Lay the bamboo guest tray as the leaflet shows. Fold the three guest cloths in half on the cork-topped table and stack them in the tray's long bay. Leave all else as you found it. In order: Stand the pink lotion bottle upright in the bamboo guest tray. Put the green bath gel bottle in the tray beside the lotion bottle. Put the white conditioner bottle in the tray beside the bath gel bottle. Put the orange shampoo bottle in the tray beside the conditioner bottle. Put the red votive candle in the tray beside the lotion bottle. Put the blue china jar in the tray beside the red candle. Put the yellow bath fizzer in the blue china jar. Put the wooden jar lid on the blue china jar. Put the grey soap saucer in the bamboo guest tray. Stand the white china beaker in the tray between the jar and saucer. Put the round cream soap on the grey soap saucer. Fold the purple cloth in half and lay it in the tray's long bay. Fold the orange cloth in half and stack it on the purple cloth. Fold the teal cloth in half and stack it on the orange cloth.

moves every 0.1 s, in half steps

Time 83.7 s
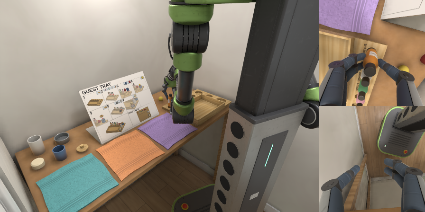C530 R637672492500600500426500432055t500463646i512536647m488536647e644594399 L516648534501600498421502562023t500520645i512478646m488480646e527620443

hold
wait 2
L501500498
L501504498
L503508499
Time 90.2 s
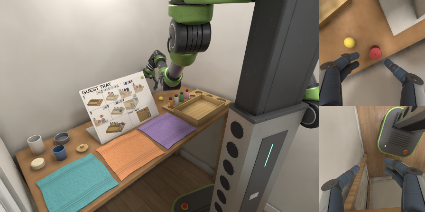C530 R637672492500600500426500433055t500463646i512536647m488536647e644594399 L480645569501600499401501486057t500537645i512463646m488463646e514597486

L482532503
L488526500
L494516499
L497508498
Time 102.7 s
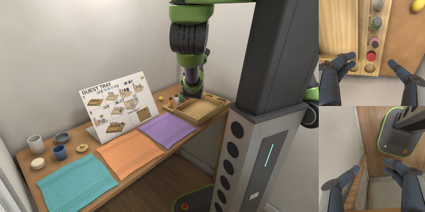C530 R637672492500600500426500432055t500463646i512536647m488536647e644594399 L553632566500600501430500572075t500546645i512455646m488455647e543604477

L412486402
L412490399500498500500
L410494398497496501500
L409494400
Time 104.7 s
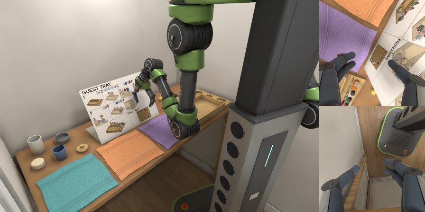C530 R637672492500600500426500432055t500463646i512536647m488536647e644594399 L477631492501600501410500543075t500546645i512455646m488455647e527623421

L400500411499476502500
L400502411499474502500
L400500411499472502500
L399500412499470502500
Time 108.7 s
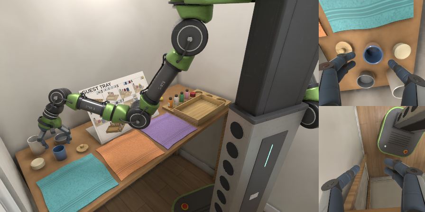C530 R637672492500600500426500433055t500463646i512536647m488536647e644594399 L379647423500600500412500452075t500546645i512455646m488455647e479610426

L499524494502498501500
L500530496
L502532497
L501530498500500500500
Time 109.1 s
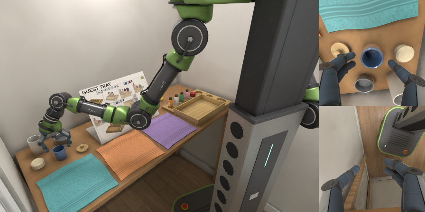C530 R637672492500600500426500432055t500463646i512536647m488536647e644594399 L379652423500600500413500451075t500546645i512455646m488455647e479610426

L503528499
L503522499
L503518499
hold
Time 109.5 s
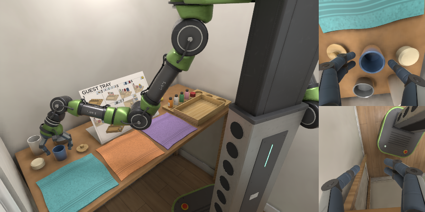C530 R637672492500600500426500433055t500463646i512536647m488536647e644594399 L379656423500600500413500451075t500546645i512455646m488455647e480611426

hold
hold
hold
Lt500495500i500505500m500505500
hold
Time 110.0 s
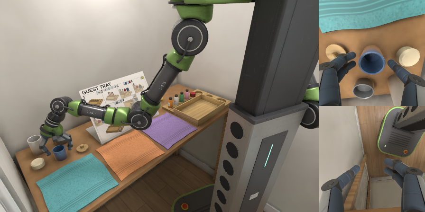C530 R637672492500600500426500432055t500463646i512536647m488536647e644594399 L379656423500600500413500451070t500544645i512457646m488457647e480611425

Lt500495500i500505500m500505500
Lt500495500i500505500m500505500
Lt500495500i500505500m500505500
Lt500495500i500505500m500505500
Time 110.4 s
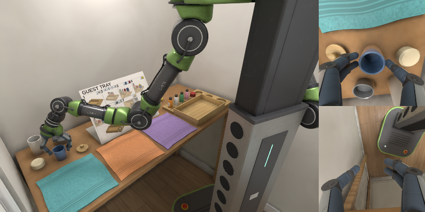C530 R637672492500600500426500432055t500463646i512536647m488536647e644594399 L379656423500600500413500451059t500538645i512462646m488462647e480611425

Lt500495500i500505500m500505500
Lt500495500i500505500m500505500
Lt500499500i500505500m500505500
Lt500501500i500505500m500505500
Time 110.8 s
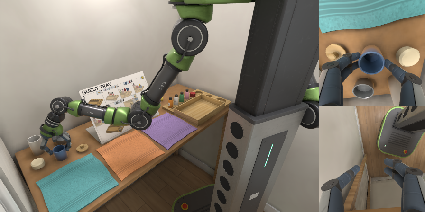C530 R637672492500600500426500432055t500463646i512536647m488536647e644594399 L379656423500600500413500451051t500535645i512467647m488467647e480611425

Lt500497500i500502500m500502500
Lt500489498i500505499m500505499
Lt500483496i500509498m500509498
Lt500483496i500511498m500511498
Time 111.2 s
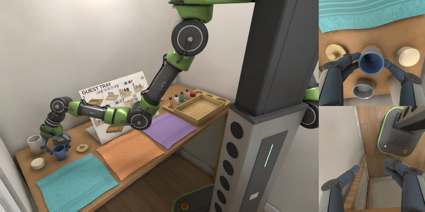C530 R637672492500600500426500432055t500463646i512536647m488536647e644594399 L379656423500600500413500451048t500533645i512467647m488468647e480611425

Li500513497m500513497
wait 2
L502488501
L503476499
L503462499
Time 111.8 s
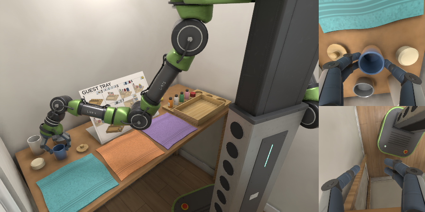C530 R637672492500600500426500433055t500463646i512536647m488536647e644594399 L379654423500600500413500451048t500533645i512468646m488468647e480611426

L504452500
L504442500
L506432501
L512424503500502500500
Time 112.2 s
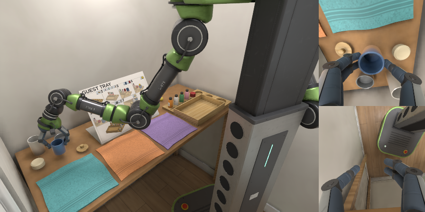C530 R637672492500600500426500433055t500463646i512536647m488536647e644594399 L379645423500600500413500451048t500533645i512468646m488468647e479610426

L522420506500504500500
L543428514500508500500
L564438525500514500500
L587456534500518500500
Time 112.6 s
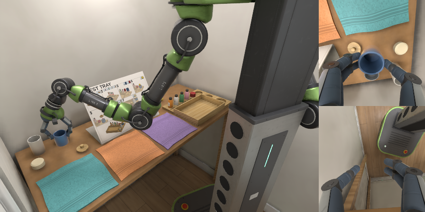C530 R637672492500600500426500432055t500463646i512536647m488536647e644594399 L386634425499600500410500456048t500533645i512468646m488468647e481611426

L603470542499522497500
L613480546499524497500
L617484551499526497500
L617488553500528500500
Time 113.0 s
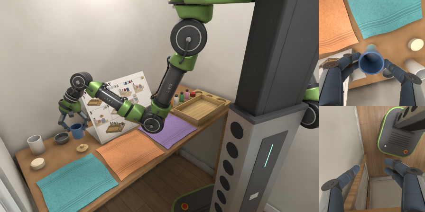C530 R637672492500600500426500433055t500463646i512536647m488536647e644594399 L404631433500600500405500469048t500533645i512468646m488468647e493617427

L615488557500530500500
L612490562500530500500
L610492565501532498500
L609494571501532498500
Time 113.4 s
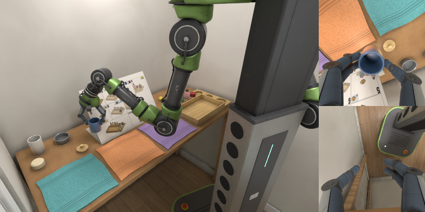C530 R637672492500600500426500432055t500463646i512536647m488536647e644594399 L422629443500600500401499486048t500533645i512468646m488468647e508621427

L604496575501532498500
L602498579501532498500
L601498581501534498500
L600498582501534498500
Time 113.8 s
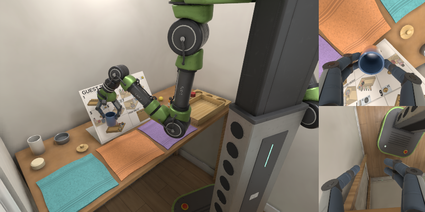C530 R637672492500600500426500432055t500463646i512536647m488536647e644594399 L439629456500600500400500504048t500533645i512468646m488468647e519623425

L598498581500534500500
L598498581500532500500
L598500581501532498500
L600498582501532498500
